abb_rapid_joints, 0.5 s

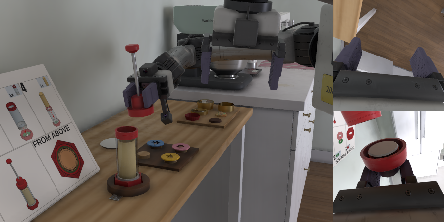R joints 80 48 -85 113 -141 15 -131, 575 -70 1091, 57 80 -18, -80 59 7, 36. L joints 113 49 -87 110 111 -98 131, 461 216 1187, 4 -9 -100, -93 37 -7, 94. Torso joints 310. Base. Camera 723 804 1312, -23 -93 -28, -97 24 -1
T_ROB_R: MoveAbsJ [80.2,47.8,-85.0,113.2,-140.8,15.3,-130.9], vmax, fine, tool0;
T_ROB_R: g_MoveTo 36.2;
T_ROB_L: MoveAbsJ [112.6,49.3,-87.2,109.5,111.5,-97.8,131.2], vmax, fine, tool0;
T_ROB_L: g_MoveTo 94.0;
Set_torso [310.1];
Set_base [0.0,0.0,0.0];

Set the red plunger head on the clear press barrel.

T_ROB_R: MoveAbsJ [70.7,42.5,-77.1,106.0,-147.0,12.0,-136.7], vmax, fine, tool0;
T_ROB_R: g_MoveTo 26.4;
T_ROB_L: MoveAbsJ [112.7,49.3,-87.2,109.3,111.6,-98.0,131.1], vmax, fine, tool0;
Set_torso [308.5];
